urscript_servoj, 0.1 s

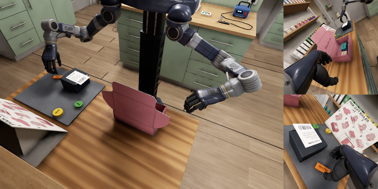R joints 81 53 -58 99 69 -88 -24, 450 -378 956, 0 1 -100, 91 42 0, 59, tips 14 9 124, 21 84 126, 4 84 126, -13 84 122, -27 83 111. L joints 84 72 -61 71 114 -97 -71, 426 432 1023, 13 -23 -96, -46 85 -26, 58, tips 15 -10 125, 21 -83 125, 4 -84 125, -13 -84 121, -28 -86 109. Torso joints 567. Base. Camera 968 405 1609, -63 -27 -73, -43 90 4
servoj([1.4065, 0.9171, -1.0059, 1.7357, 1.1986, -1.5303, -0.4138]) # right
rq_move(98) # right
set_thumb([0.014, 0.009, 0.124]) # right
set_index([0.021, 0.084, 0.126]) # right
set_middle([0.004, 0.084, 0.126]) # right
set_ring([-0.013, 0.084, 0.122]) # right
set_little([-0.027, 0.083, 0.111]) # right
servoj([1.4601, 1.2543, -1.0659, 1.2351, 1.9953, -1.6931, -1.2378]) # left
rq_move(101) # left
set_thumb([0.015, -0.010, 0.125]) # left
set_index([0.021, -0.083, 0.125]) # left
set_middle([0.004, -0.084, 0.125]) # left
set_ring([-0.013, -0.084, 0.121]) # left
set_little([-0.028, -0.086, 0.109]) # left
set_torso([0.567])
set_base([0.000, 0.000, 0.0000])

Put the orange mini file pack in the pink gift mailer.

servoj([1.4251, 0.8819, -1.0272, 1.7072, 1.1719, -1.5060, -0.4770]) # right
rq_move(97) # right
set_thumb([0.015, 0.009, 0.124]) # right
set_middle([0.004, 0.083, 0.126]) # right
set_ring([-0.013, 0.085, 0.122]) # right
set_little([-0.027, 0.087, 0.109]) # right
rq_move(102) # left
set_index([0.021, -0.082, 0.125]) # left
set_little([-0.027, -0.086, 0.110]) # left
set_base([0.000, 0.000, 0.0002])
